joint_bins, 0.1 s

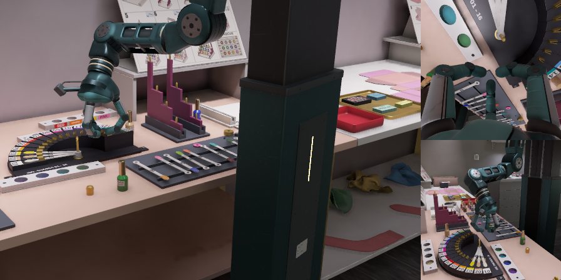R joints -9 1 83 39 -92 80, 349 110 76, -1 -2 -100, 32 -95 1, 20, tips 0 -18 137, 16 9 137, -16 9 136. Torso joints 835. Base. Camera -716 1043 564, 58 -75 -33, -78 -62 4

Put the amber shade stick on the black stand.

132 118 131 128 131 119 34 128 128 128 128 128 128 128 128 128 128 128 128 128
